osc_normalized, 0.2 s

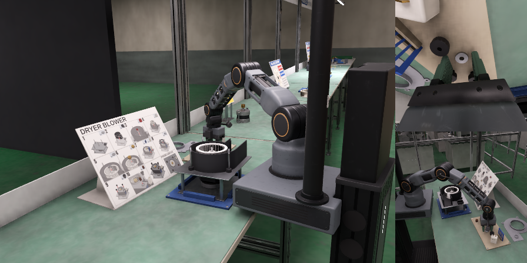R 562 -275 32, 1 0 -100, -100 8 -1, 42. Base. Camera -334 1054 550, 58 -77 -26, -81 -59 -3

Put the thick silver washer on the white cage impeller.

[-0.001, 0.000, -0.049, 0.000, 0.000, 0.000, 0.11, 0.000, 0.000, 0.000]
